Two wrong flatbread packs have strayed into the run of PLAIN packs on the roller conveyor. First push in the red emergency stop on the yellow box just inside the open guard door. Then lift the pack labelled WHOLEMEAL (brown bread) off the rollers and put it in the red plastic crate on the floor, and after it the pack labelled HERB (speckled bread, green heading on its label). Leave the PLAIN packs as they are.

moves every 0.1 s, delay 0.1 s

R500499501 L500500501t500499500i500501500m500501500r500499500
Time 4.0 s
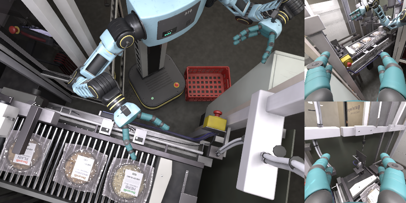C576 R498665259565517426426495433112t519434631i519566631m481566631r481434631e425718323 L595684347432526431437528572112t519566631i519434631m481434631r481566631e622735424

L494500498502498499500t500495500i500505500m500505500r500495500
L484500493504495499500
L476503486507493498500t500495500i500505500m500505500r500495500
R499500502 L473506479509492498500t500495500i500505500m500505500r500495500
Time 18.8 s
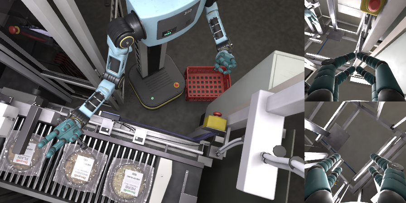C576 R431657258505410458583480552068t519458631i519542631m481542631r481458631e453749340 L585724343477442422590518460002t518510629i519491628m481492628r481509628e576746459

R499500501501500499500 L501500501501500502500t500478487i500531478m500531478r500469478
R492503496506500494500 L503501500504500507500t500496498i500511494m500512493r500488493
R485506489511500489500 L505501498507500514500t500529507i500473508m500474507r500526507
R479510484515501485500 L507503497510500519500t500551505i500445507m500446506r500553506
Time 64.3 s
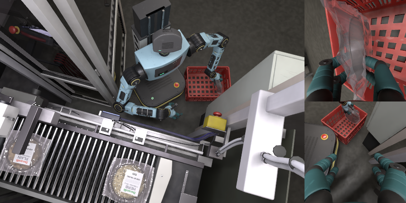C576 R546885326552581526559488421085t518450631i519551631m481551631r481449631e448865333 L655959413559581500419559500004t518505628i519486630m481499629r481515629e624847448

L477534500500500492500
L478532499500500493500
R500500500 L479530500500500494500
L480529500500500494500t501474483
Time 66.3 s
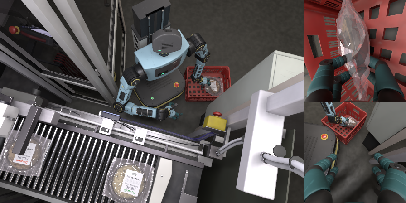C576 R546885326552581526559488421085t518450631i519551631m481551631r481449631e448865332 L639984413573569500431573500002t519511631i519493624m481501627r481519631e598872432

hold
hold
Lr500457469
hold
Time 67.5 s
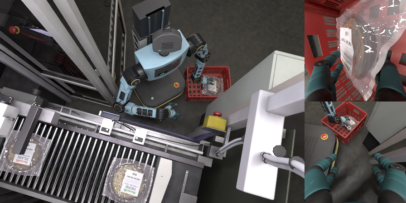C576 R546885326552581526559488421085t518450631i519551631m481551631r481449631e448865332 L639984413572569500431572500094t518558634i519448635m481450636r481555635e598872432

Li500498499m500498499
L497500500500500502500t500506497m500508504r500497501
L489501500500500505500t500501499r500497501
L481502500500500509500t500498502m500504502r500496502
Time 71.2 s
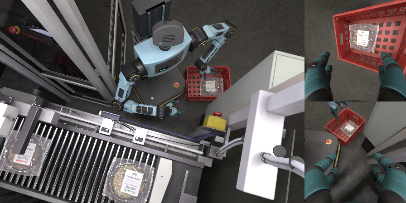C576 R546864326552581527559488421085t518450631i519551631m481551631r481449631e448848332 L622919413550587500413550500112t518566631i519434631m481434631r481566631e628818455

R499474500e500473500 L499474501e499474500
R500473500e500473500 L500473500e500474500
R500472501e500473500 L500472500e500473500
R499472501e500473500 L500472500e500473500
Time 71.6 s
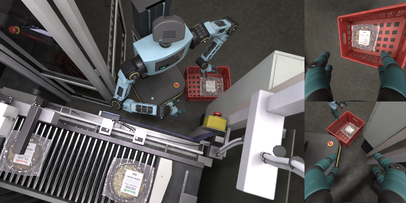C576 R546856326552581527559488420085t518450631i519551631m481551631r481449631e448839332 L622911413550587500413550500112t518566631i519434631m481434631r481566631e628809455

R499473500e500473500 L499473500e500474500
R499474500e499473501 L499474500e500474500
R499472500e500473500 L499472500e500473500
R499472501e500473500 L500472500e500473500
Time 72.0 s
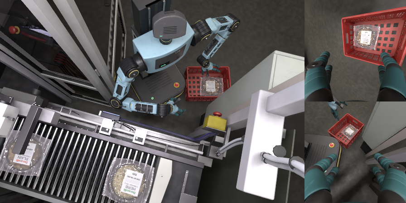C576 R546847326552581527559488420085t518450631i519551631m481551631r481449631e448830332 L622902413550587500413550500112t518566631i519434631m481434631r481566631e628801455

R499472501e500473500 L500472501e500473500
R500473501e500473500 L500473501e500474500
R500474500e500473500 L499473501e500474500
R500474500e500473500 L499473500e500474500
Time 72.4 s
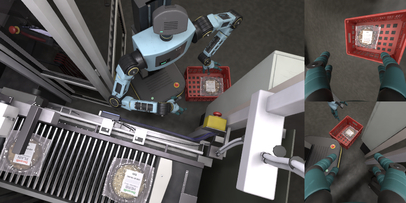C576 R546838326552581527559488420085t518450631i519551631m481551631r481449631e448821332 L622893413550587500413550500112t518566631i519434631m481434631r481566631e628792455

R499472500e500473500 L499472500e500473500
R499472500e500473500 L500472500e500473500
R499473501e500473501 L500473500e500474500
R499472501e500473500 L500472500e500473500
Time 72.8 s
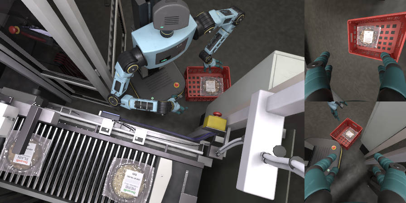C576 R546829326552581527559488420085t518450631i519551631m481551631r481449631e449812332 L622884413550587500413550500112t518566631i519434631m481434631r481566631e628783455

R499473501e500473500 L499473500e500474500
R499474500e500473500 L499474501e500474500
R499474500e500473501 L499474501e500474500
R499473500e500473501 L500473501e500473500
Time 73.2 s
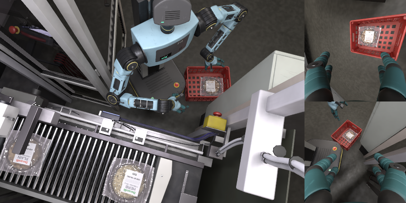C576 R546820326552581527559488420085t518450631i519551631m481551631r481449631e448804332 L622875413550587500413550500112t518566631i519434631m481434631r481566631e628774455

R499471501e500472500 L500471500e500472500
R499472501e500472500 L500472500e500473500
R500472501e500472500 L499472500e500473500
R500472500e500472500 L499471501e500472500
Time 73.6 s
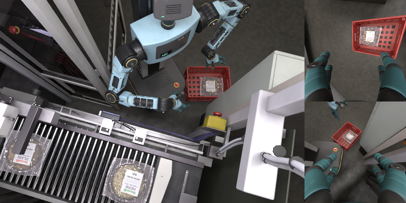C576 R546811326552581527559488420085t518450631i519551631m481551631r481449631e448795332 L622866413550587500413550500112t518566631i519434631m481434631r481566631e628765455

R499471500e500472500 L499471501e500472500
R499472500e500472500 L499472501e500473500
R499472501e500473500 L499472500e500473500
R499474501e500473500 L499473500e500474499
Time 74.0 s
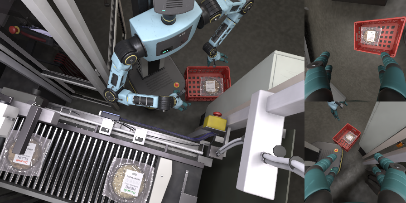C576 R546802326552581527559488420085t518450631i519551631m481551631r481449631e448785332 L622857413550587500413550500112t518566631i519434631m481434631r481566631e628756455

R499476501e499474501 L500476500e499476499
R499480501e498474503 L500480501e498479499
R499484501e499480502 L500484500e498484499
R499489500e499486501 L499489500e499489500
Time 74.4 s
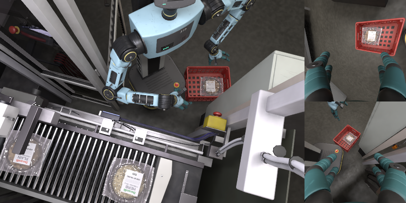C576 R546795326552581527559488420085t518450631i519551631m481551631r481449631e448777332 L622850413550587500413550500112t518566631i519434631m481434631r481566631e627748455

R499493500 L499493500
hold
hold
hold
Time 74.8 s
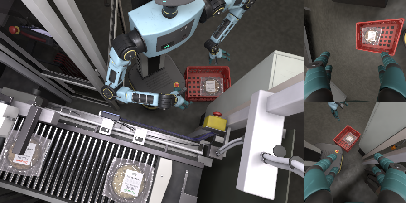C576 R546793326552581527559488420085t518450631i519551631m481551631r481449631e448773332 L622848413550587500413550500112t518566631i519434631m481434631r481566631e627745455

hold
R502500494496502498500t501505500i500496500m500495500r500505500 L492493491501502501500t500489500i500511500m500511500r500489500
R505500488491505496500 L483486481501504502500t500491503i500514504m500514504r500486504
R509501480486508494500t500505500i500496500r500505500 L474478468502507503500t500497500i500504500m500503500r500497500
R510501475483509493500t500505500i500495500m500496500r500505500 L468473461502509504500t500497499i500503499m500502499r500498499
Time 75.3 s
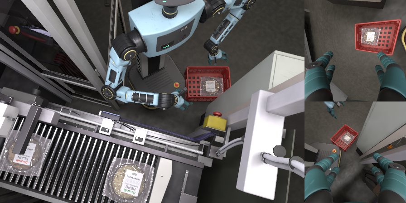C576 R547793323555581521557483419078t519454631i519548631m481547631r481453631e448773332 L619845409549587499413549503099t518558633i519443633m481443633r481557633e627745454

R511500471481511493500m500495500r500504500 L465469455503510505500t500500498i500499498m500498498r500501498
R511500470480512493500i500495500 L464467453502510507500t500497499i500502499m500501499
R511499470479513494500t500507500i500489500m500489500r500511500 L464466451502510508500t500498500i500503500m500502500r500498500
R510498471479513495500t500501500i500498500m500499500r500501500 L465466451502510510500t500483502i500525502m500525502r500475502e497520476
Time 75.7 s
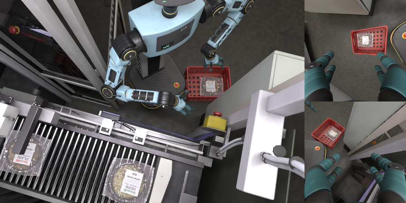C576 R551793313562578498545462419070t519458631i519543631m481543631r481457631e447774334 L608836395543590497411543514097t518557631i519444631m481442632r481557631e626750451

R508495473479514496500t500499500 L466465450502511511500t500499500i500501500m500502500r500498500e498520472
R506493475480515497500 L467463450501511513500i500497499m500498499r500502499
R503490477480516499500 L470462450500511515500
R500488479481517500500 L472460451499511517500
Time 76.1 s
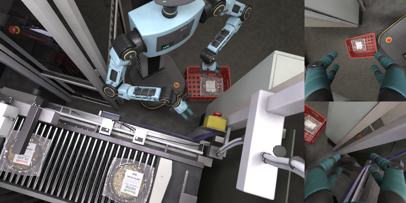C576 R554792303563572471531443424067t519458631i519541631m481542631r481459631e449775336 L596824378530595494408530525088t518553631i519449632m481448632r481552632e625757442

R495485481482519501500 L475460454498511519500
R491481483484520502500 L478460457496512520500
R486477485485521504500 L482461461495512521500i500499500
R482473485487521505500 L485463465494512521500
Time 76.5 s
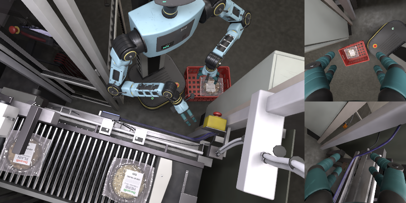C576 R552787296553565446517429432068t519458631i519542631m481542631r481458631e453778339 L588811363508599490408512537094t518555631i519445631m481445631r481555631e625760433

R478468484489522506500 L488466471493511520500
R473464482491522508500 L489470475491511519500
R467460478494523509500 L491474480489511518500
R461458474497522510500 L492477483487511518500
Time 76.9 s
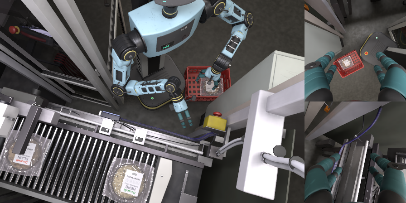C576 R545777290533561428507422438068t519458631i519542631m481542631r481458631e459780340 L583800353484597482413495549095t518555631i519444631m481445631r481555631e627759429

R456459470499520509500 L494481487486511517500
R451463466501518508500 L494485490484511515500
R448469463503516507500e501487476 L495489494483511513500e506484524
R445474461504513506500 L495492496482510512500
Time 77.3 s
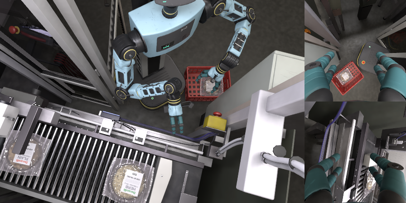C576 R530764280511562422501422438068t519458631i519542631m481542631r481458631e465778334 L581794348464589471422488561095t518555631i519444631m481445631r481555631e629756433

R443480460505511505500 L496496498481510511500
R442485459505509504500 L497499500480509510500
R441488459505507503500 L498502502479508508500
R441491459504505502500 L498504504478507506500
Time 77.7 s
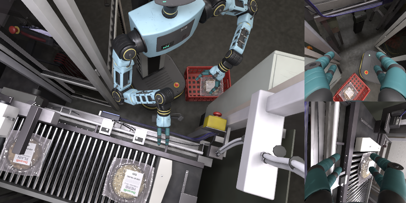C576 R512758266499567426498426433068t519458631i519542631m481542631r481458631e461774328 L579793347450576458430493572095t518555631i519444631m481445631r481555631e630750442

R440494460504503501500 L499505506479506504500
R440496460503503501500 L498505508481505502500
R442498463503502500500 L498504508484503501500
R448499467e477491499 L498503507488502501500
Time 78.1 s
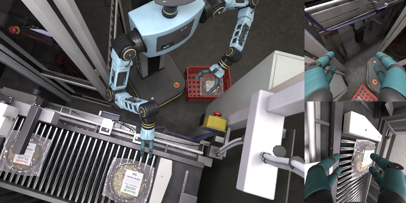C576 R493756253496570429496429430068t519458631i519542631m481542631r481458631e454771326 L579794348443562446436508576095t518555631i519444631m481445631r481555631e630745450

R458500474502500499500 L499502505493501500500
R468500481
R480499489
hold
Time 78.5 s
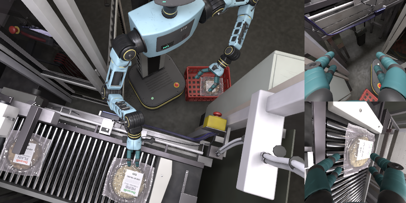C576 R480757244496572431495431428068t519458631i519542631m481542631r481458631e448769326 L578794350443557442437514576095t518555631i519444631m481445631r481555631e630742453

hold
hold
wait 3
R501500501 L499499501
hold
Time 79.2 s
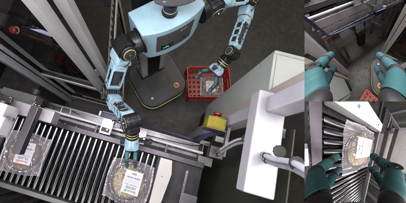C576 R478756243496572431495430428068t519458631i519542631m481542631r481458631e447769326 L578794350443557442437514576095t518555631i519444631m481445631r481555631e630742453

hold
hold
hold
R499511501499500500500
R499522500
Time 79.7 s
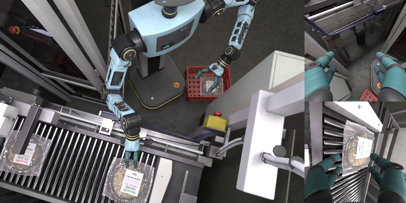C576 R479757243496572431495430428068t519458631i519542631m481542631r481458631e447769326 L578794350443557442437514576095t518555631i519444631m481445631r481555631e630742453

R500532499498501500500
R500534499498500500500 L499499500499500500500
R500530499498500500500
R500523500498500500500
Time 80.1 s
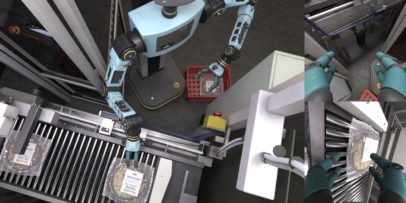C576 R479767243496571429495429430068t519458631i519542631m481542631r481458631e446772332 L578794350443557441437514576095t518555631i519444631m481445631r481555631e630742453

R499513498 L500500501
R498506496498500500500
R497502492497500501500
R495500488496500501500
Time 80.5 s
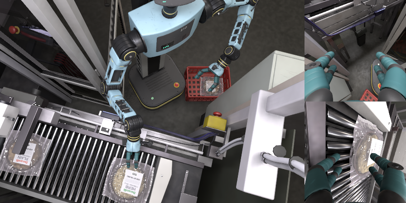C576 R479771242496569428495428431068t519458631i519542631m481542631r481458631e445774335 L578794350443557441437514576095t518555631i519444631m481445631r481555631e630742453

R494499483495500501500
R493498479494500500500
R491498475493500500500
R491498473492500500500
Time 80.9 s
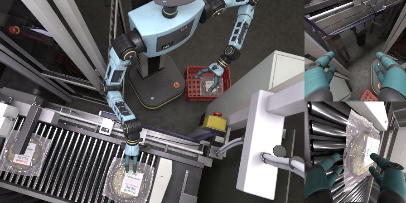C576 R477771235495565424496424435068t519458631i519542631m481542631r481458631e445773334 L578794350443557441437514576095t518555631i519444631m481445631r481555631e630742453

R490498471491500500500
R490498471491500501500r500502500
R490498470491500501500
R490498471491500501500t500501500r500503500
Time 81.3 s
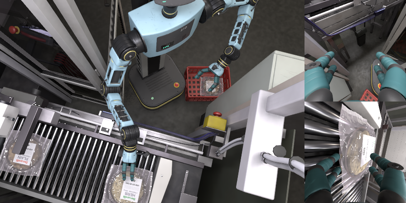C576 R474771226495558419496419442068t519457631i519542631m481542631r481456631e445772332 L578794350443557441437514576095t518555631i519444631m481445631r481555631e630742453

R491499472491500500500
R491498474492500500500
R492499477493500500500r500503500
R493498481494500501500
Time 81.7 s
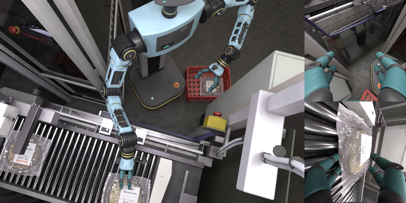C576 R471770216494551414496414449068t519457631i519542631m481542631r481456631e446771329 L578794350443557441437514576095t518555631i519444631m481445631r481555631e630742453

R496498487r500504500
R497499493r500505501
Rt500503501r500507501
Rt500505501i500495500m500495500r500508501
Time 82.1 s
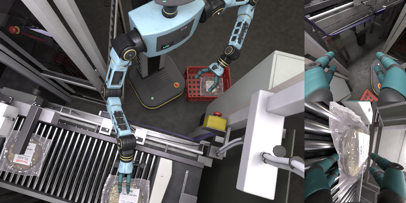C576 R470770213494548412497412452070t519456631i519542631m481542631r481455631e447770328 L578794350443557441437514576095t518555631i519444631m481445631r481555631e630742453

Rt500509500i500488499m500488499r500514500
Rt500514499i500480498m500480498r500521499
R499499498t500516498i500480497m500480497r500524497
Ri500487498m500487498r500518498
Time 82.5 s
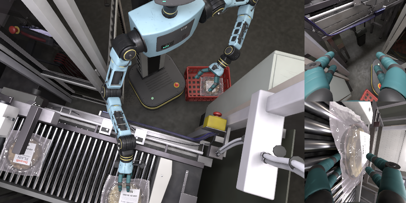C576 R470770213494548412497412452050t519463631i519529630m481529630r481464631e447770328 L578794350443557441437514576095t518555631i519444631m481445631r481555631e630742453

Rt500510499
Rt500512499i500490498m500489498r500515498
R499499498t500523494i500474490m500473490r500531490
R499499497t500533487i500460477m500459477r500545476
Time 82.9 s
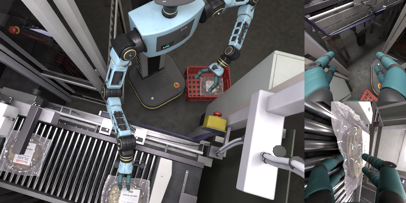C576 R470770212494547412497412453034t519471630i519521629m481523630r481473630e447770328 L578794350443557441437514576095t518555631i519444631m481445631r481555631e630742453

R499499496t500534485i500459474m500458473r500545473
R499499496t500528487i500465476m500462474r500538475
R498500496i500467476r500533478
R498500496t500521491i500466476m500465475r500533479
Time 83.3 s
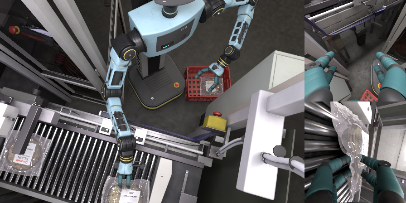C576 R470770212494547412497412453005t519489625i519510627m481511627r481490625e447770327 L578794350443557441437514576095t518555631i519444631m481445631r481555631e630742453

R498501495t500520491i500465474m500464474
R498501495i500464473m500463473
R498501495t499520490i500462471m500462472r500533477
R498501495r500534476
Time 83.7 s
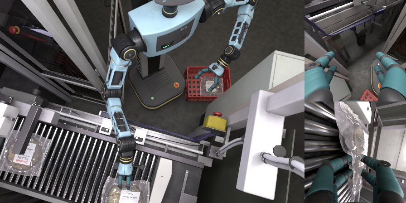C576 R470770211494547412497412453005t519491625i519511628m481511628r481490626e447769327 L578794350442557441437514576095t518555631i519444631m481445631r481555631e630742453

R497501495t499521489
R497501494i500462470
R498501495m500462471
Rm500461470
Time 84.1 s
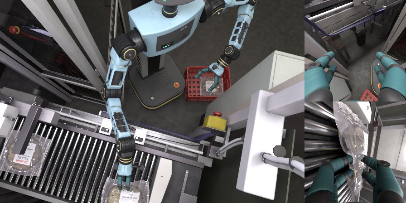C576 R469769210494547412497412453004t518492625i519512629m481512629r481491626e447769326 L578794350442557441437514576095t518555631i519444631m481445631r481555631e630742453

Ri500461469
hold
hold
hold
hold
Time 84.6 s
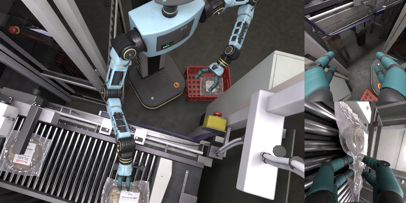C576 R469769210494547412497412453003t518492625i519512629m481512629r481491626e448769326 L578794350442557441437514576095t518555631i519444631m481445631r481555631e630742453

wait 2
R499500497
R499495500501500500500m500460469
R500488504503500499500
R502479508506500499500t500519490
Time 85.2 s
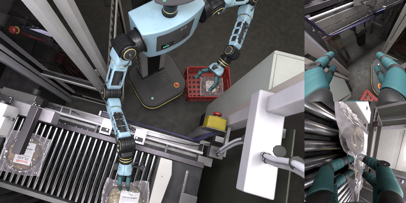C576 R469768210494547412497412453003t518493625i519512629m481513629r481492626e448769326 L578794350442557441437514576095t518555631i519444631m481445631r481555631e630742453

R503472512508500499500
R504467515509500499500i500460468
R504464518509500499500t500519490r500533476
R505462520509500500500e498484483
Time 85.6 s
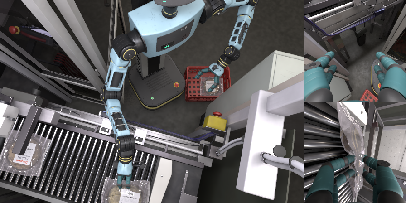C576 R470760214495554416496416446003t518493625i519512630m481513630r481493625e447766323 L578794349443557441437514576095t518555631i519444631m481445631r481555631e630742453

R506461522509500499500m500459468r500532477
R506460522510500499500i500459467
R505462521510500499500t500519490
R505464518508499500500m500458467
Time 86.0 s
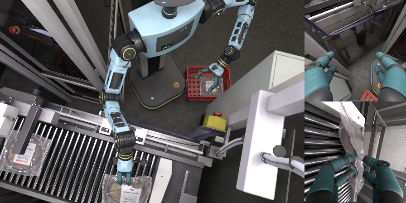C576 R472749220495563423495422437003t518494625i519513630m481513630r481493625e447762318 L578794349443557441437514576095t518555631i519444631m481445631r481555631e630742453

R504471516506499500500
R503480511504500500500r500532477
Rt500519489i500458466
Rt500520489r500533476
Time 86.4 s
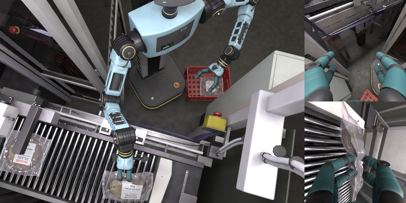C576 R473740225495569427496427431003t519494625i519513630m481512630r481493626e449756313 L578794349443557441437514576095t518555631i519444631m481445631r481555631e630742453

Ri500458466
hold
hold
Rt500521488m500459466r500533475
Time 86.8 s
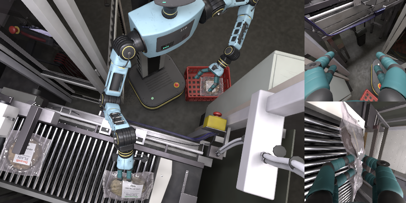C576 R473740225495569428495428431003t519493626i519513630m481512630r481494626e449756312 L578794349443557441437514576095t518555631i519444631m481445631r481555631e630742453

Ri500458466
R500497502
hold
hold
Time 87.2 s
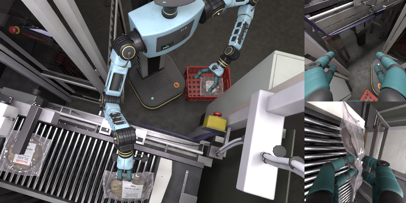C576 R473740225495569428495428431003t519493626i519513630m481512630r481494626e449756312 L578794349443557441437514576095t518555631i519444631m481445631r481555631e630742453

hold
Rm500458466
Ri500457465
hold
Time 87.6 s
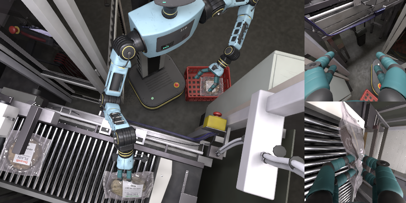C576 R473740225495569428495428431003t519493626i519513631m481512631r481494626e449755312 L578794349443557441437514576095t518555631i519444631m481445631r481555631e630742453

hold
Rt500522487m500457465r500533475
hold
hold
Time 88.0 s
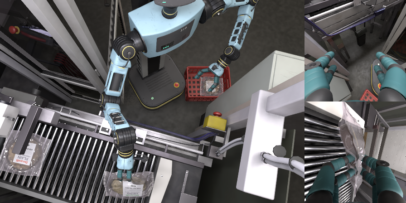C576 R473740225495569428495428431004t519493626i519512631m481512631r481493626e449755312 L578794349443557441437514576095t518555631i519444631m481445631r481555631e630742453

Rr500534473
hold
hold
hold
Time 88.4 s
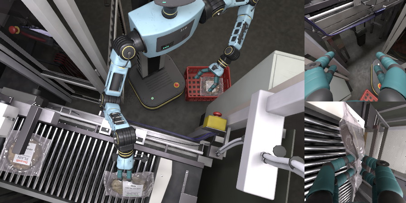C576 R473740225495569428496428431004t519493626i519512631m481512631r481493627e449755312 L578794349443557441437514576095t518555631i519444631m481445631r481555631e630742453

R505494511499495498500
R510490521498490496500
R515484533498485493500
R519481540499481492500
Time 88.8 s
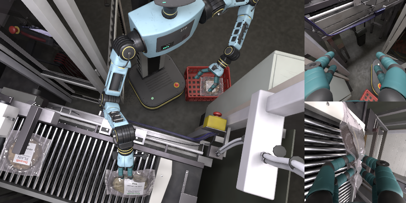C576 R475738228501569427498427431004t519492627i519512631m481512631r481493627e448756313 L578794349443557441437514576095t518555631i519444631m481445631r481555631e630742453

R522479545500479491500
R524480547500477491500t500523486e497506507
R525480548500476491500e485500508
R525481549500476492500e474494509
